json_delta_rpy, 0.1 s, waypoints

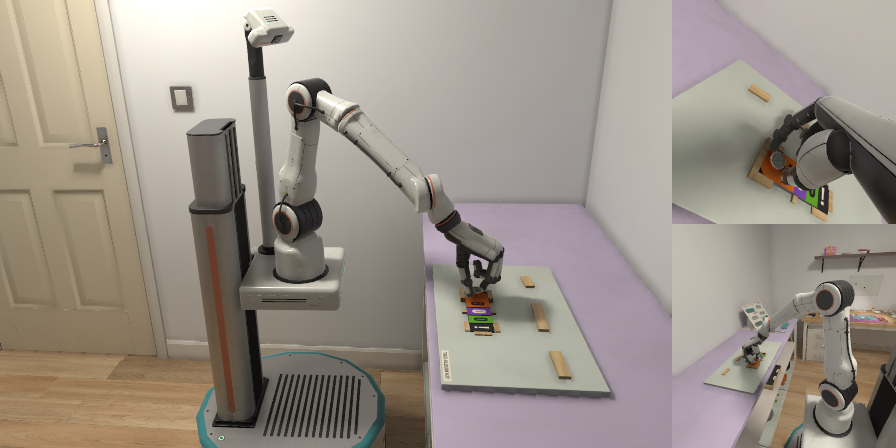R 552 -236 57, 0 0 -100, 100 -3 0, 5, tips 1 48 176, 42 85 177, 10 63 99, -14 59 88, -31 57 79. Base. Camera 324 -1571 770, -9 92 -37, 100 8 -3

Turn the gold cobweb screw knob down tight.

{"arm": {"position": {"x": 0.2, "y": -0.4, "z": 0.6}, "grip": 0.00, "thumb": {"thumb_x": 6.9, "thumb_y": 7.4, "thumb_z": -0.1}, "index": {"index_x": -4.3, "index_y": -7.4, "index_z": -0.5}, "middle": {"middle_x": 0.0, "middle_y": 0.1, "middle_z": -1.8}, "ring": {"ring_x": 0.0, "ring_y": 0.0, "ring_z": 0.2}, "little": {"little_x": 0.3, "little_y": 0.0, "little_z": 0.0}}, "base": {"forward": -0.1, "left": -0.1, "turn_left": 0.0}}
